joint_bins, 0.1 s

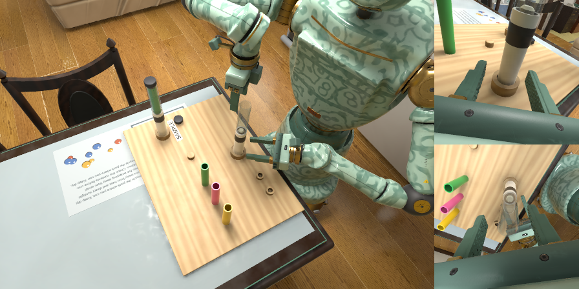R joints 122 29 -79 104 -120 128 99, 490 -95 996, 4 3 -100, -92 -40 -5, 58. L joints 44 37 -69 124 -1 -28 -126, 466 -34 792, 55 -82 -17, -83 -56 -1, 56. Torso joints 172. Base. Camera 891 237 1568, -38 -39 -84, -74 68 2

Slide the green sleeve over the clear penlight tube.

122 143 127 140 126 114 106 134 156 137 118 132 160 117 128 131 128 128 128 128
